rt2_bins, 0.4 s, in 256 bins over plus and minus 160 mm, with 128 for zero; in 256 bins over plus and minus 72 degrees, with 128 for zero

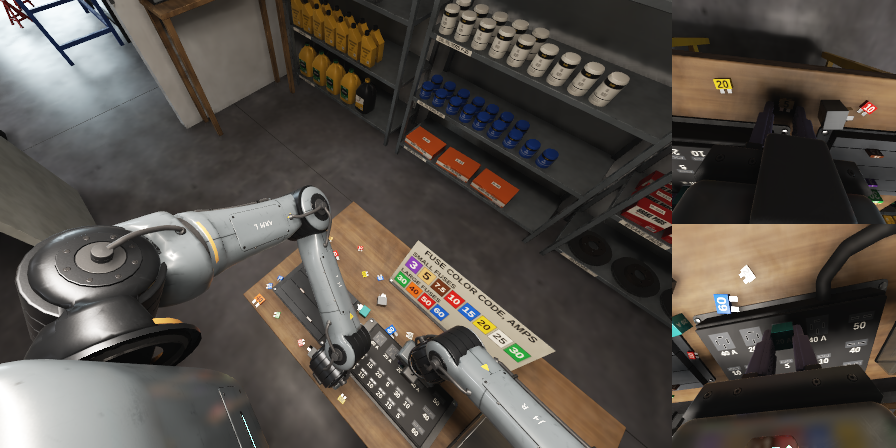R 372 -31 68, -3 -1 -100, 19 -98 0, 27. L 197 79 12, 1 0 -100, -11 99 0, 30. Base. Camera 196 54 894, 27 40 -88, 84 -55 0

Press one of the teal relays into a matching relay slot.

0 128 126 124 128 128 128 255 128 129 128 128 128 128 175 128 128 128
